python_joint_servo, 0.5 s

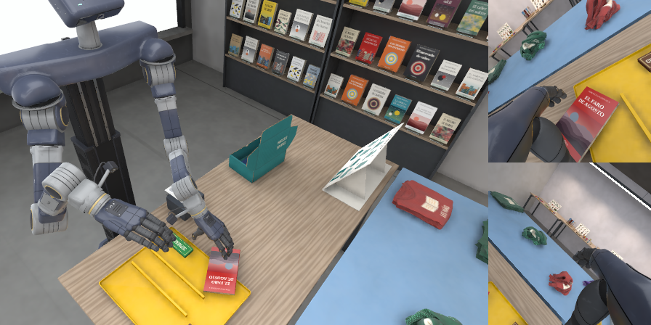R joints 40 45 -28 105 44 -80 -8, 573 -237 409, 40 14 -91, 85 31 42, 96, tips 15 -22 117, 21 116 118, 4 117 119, -13 118 115, -28 114 95. L joints -23 29 -12 70 -19 -69 47, 564 -16 120, 3 -5 -100, -99 -14 -3, 96, tips 15 22 118, 21 -116 119, 4 -116 120, -12 -115 117, -27 -110 98. Torso joints 709. Base. Camera 1010 -479 1088, -44 61 -66, 77 63 7
right.servo_j([0.706, 0.782, -0.492, 1.835, 0.771, -1.403, -0.145])
right.gripper.move(0.096)
right.move_thumb(0.015, -0.022, 0.117)
right.move_index(0.021, 0.116, 0.118)
right.move_middle(0.004, 0.117, 0.119)
right.move_ring(-0.013, 0.118, 0.115)
right.move_little(-0.028, 0.114, 0.095)
left.servo_j([-0.402, 0.509, -0.217, 1.229, -0.331, -1.206, 0.816])
left.gripper.move(0.096)
left.move_thumb(0.015, 0.022, 0.118)
left.move_index(0.021, -0.116, 0.119)
left.move_middle(0.004, -0.116, 0.120)
left.move_ring(-0.012, -0.115, 0.117)
left.move_little(-0.027, -0.110, 0.098)
torso.move(0.709)
base.move(0.000, 0.000, 0.000)

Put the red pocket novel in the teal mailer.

right.servo_j([0.707, 0.782, -0.491, 1.835, 0.772, -1.403, -0.145])
right.move_thumb(0.015, -0.023, 0.118)
right.move_middle(0.004, 0.117, 0.120)
left.servo_j([-0.482, 0.768, -0.195, 0.904, -0.475, -1.374, 1.090])
left.move_thumb(0.015, 0.023, 0.117)
left.move_index(0.021, -0.116, 0.118)
left.move_ring(-0.012, -0.117, 0.115)
left.move_little(-0.028, -0.114, 0.095)
